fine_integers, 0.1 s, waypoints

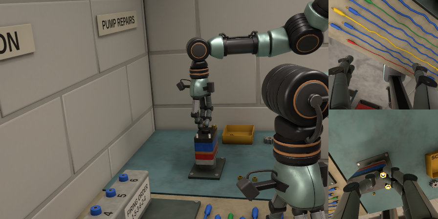R 480 -486 142, 0 0 -100, -67 -74 0, 4, tips 0 -15 146, 12 7 147, -12 6 147. L 545 237 163, 0 0 -100, 0 -100 0, 126, tips 0 75 145, 12 -74 147, -12 -74 147. Base. Camera 789 687 521, -15 -95 -26, -98 18 -8
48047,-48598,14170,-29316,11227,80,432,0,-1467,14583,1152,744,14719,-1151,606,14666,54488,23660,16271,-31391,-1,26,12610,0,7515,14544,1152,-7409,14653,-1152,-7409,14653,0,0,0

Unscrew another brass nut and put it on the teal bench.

48092,-48597,14171,-30556,7212,96,0,0,-604,14283,1152,371,14515,-1151,388,14484,54500,23649,16235,-31402,0,15,12610,0,7516,14543,1152,-7410,14652,-1152,-7410,14652,-63,20,0
